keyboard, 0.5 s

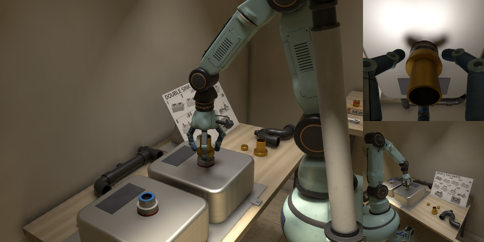R 54 550 1044, 0 100 0, -92 0 -40, 68, tips 0 -42 147, 36 21 147, -36 21 146. Base. Camera 725, -2 39 92, 100 5 0

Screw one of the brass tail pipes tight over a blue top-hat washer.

> s1 q48 x12 thumb 0 7 0 index -6 -4 0 middle 5 -3 1
